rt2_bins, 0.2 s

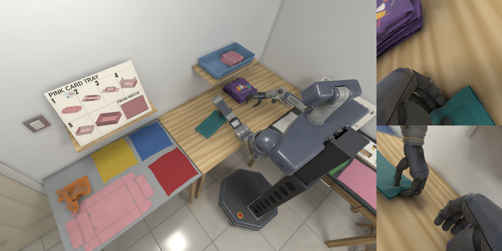R 484 -237 113, 14 26 -96, 80 54 26, 47, tips 15 16 124, 21 78 125, 4 78 126, -13 78 122, -28 80 109. L 573 -32 17, -6 14 -99, -27 95 15, 21, tips 16 -32 122, 21 -67 124, 4 -70 124, -13 -69 122, -27 -71 109. Base. Camera -76 751 1225, 48 -33 -81, -55 -84 2

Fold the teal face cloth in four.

0 128 128 128 128 128 128 131 128 128 128 128 128 128 128 128 128 128 128 128 128 128 128 128 130 128 129 128 128 230 128 126 127 128 130 128 128 130 128 128 130 128 128 130 128 128 128 128
